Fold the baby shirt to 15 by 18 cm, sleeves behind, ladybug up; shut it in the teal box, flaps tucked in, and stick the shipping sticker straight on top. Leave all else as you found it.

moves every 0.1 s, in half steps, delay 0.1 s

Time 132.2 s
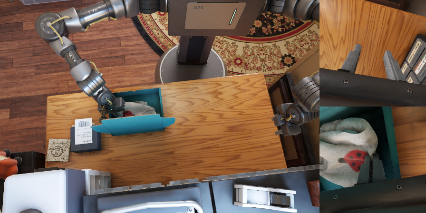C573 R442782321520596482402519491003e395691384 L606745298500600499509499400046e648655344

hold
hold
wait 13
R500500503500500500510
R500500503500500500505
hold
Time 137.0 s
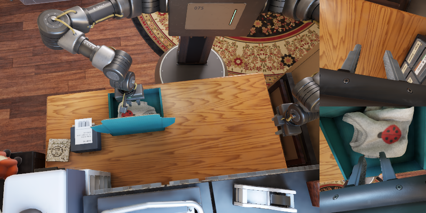C573 R464758328508599490401507490027e408672369 L606745298500600499509499400046e648655345

R547528508504500501500
R538530506504500501500
R528534505
R521538504
R519540504499500501500
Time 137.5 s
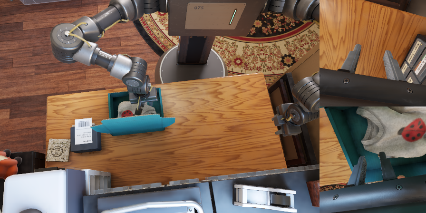C573 R476765329506600494401506491027e418673357 L606745298500600499509499400046e648655344

R516542504
R513542504
R509540503501500501500
R503536503
R502532504
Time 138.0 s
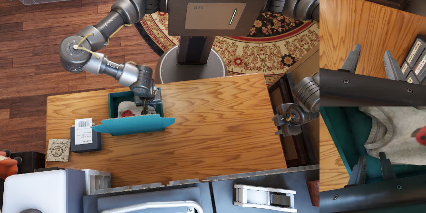C573 R479776329505600494401505491027e423680351 L606745298500600499509499400046e648655344

R502530504e509520487
R502528504
R500524503
R500520503
R500514503
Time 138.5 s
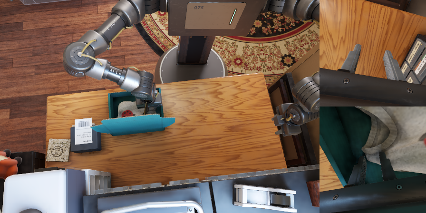C573 R479783329505600494401505491027e424685349 L606745298500600499509499400046e648655344

R500510503
hold
R501508501
hold
hold
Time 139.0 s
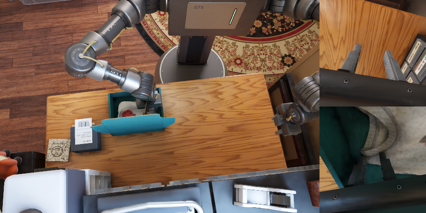C573 R479785329505600494401504491027e424686349 L606745298500600499509499400046e648655344

hold
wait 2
R502506504501500501496
R502506504500500503490
R501506501500500503500
R503504503499500504497
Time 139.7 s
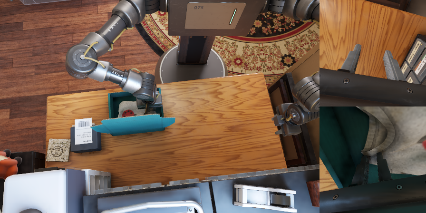C573 R479785329503600494400502491017e425686348 L606745298500600499509499400046e648655344

R502504504499500504500
R502504504499500504497
R500502503500500503500
R500502503502500504500
R500502503500500503500
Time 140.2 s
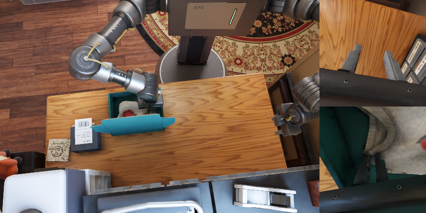C573 R479785329499600494400498491012e428685346 L606745298500600499509499400046e648655344

hold
hold
R502502504500500500497
R502502504500500500497
hold
hold
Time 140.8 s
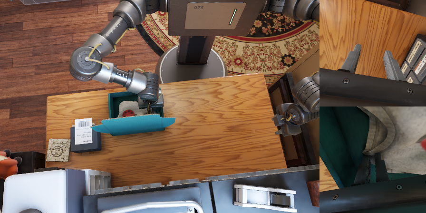C573 R479785329498600494400497491007e429685346 L606745298500600499509499400046e648655344

R500502503500500500497
hold
hold
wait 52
R500498503
R500496506
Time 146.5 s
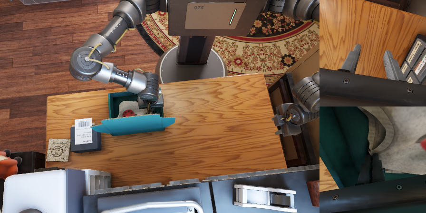C573 R479785329498600494400497491002e429685346 L606745298500600499509499400046e648655344

R500494506500500497500
R500492506
hold
hold
hold
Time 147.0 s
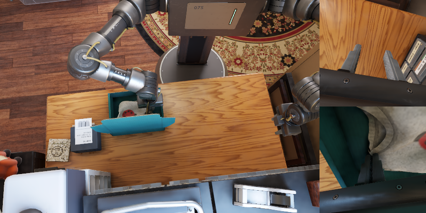C573 R479784330499600494400499491002e428684347 L606745298500600499509499400046e648655344

hold
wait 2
R502498510497500497500
R500496514494500497500
R499496516493500499500
R499498518493500499500
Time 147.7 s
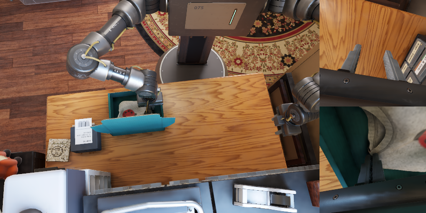C573 R479783331500600492400500490002e426684348 L606745298500600499509499400046e648655344

R501498517491500497500
R499500516493500496500
R499502516494500497500
R499504516494500500500
R499504513494500500500
